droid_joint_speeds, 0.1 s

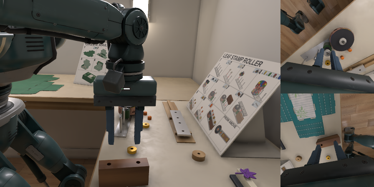R joints 112 68 -115 115 -84 82 -48, 400 -311 130, 0 0 -100, -100 -6 0, 40. L joints 107 22 -118 110 -82 65 30, 393 60 81, 1 0 -100, 79 61 0, 21. Torso joints 340. Base. Camera 410 -676 328, 5 96 -28, 100 -4 3

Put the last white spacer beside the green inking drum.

[0.00, 0.00, 0.00, 0.00, 0.00, 0.00, 0.00, 0.63, -0.04, -0.01, -0.03, 0.00, -0.05, -0.03, 0.02, 0.83, 0.000, 0.000, 0.000, 0.00]
